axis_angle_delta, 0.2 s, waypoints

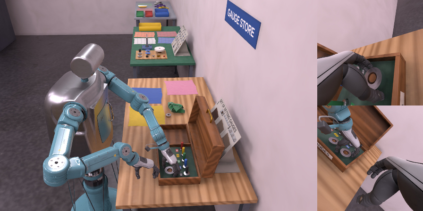R 411 -316 169, 0 1 -100, 97 24 0, 61, tips 15 9 125, 24 85 126, 7 85 126. L 520 -151 45, 1 0 -100, -80 60 0, 66, tips 15 -5 125, 24 -87 126, 7 -86 126. Base. Camera 552 -1202 1143, -8 84 -53, 100 10 0

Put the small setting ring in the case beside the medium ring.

right thumb: 0.0 0.0 0.0; index: 0.0 -0.1 0.0; middle: 0.0 -0.1 0.0
left gripper: 7.2; thumb: 0.0 0.2 0.0; index: 0.0 -0.4 0.0; middle: 0.0 -0.4 0.0
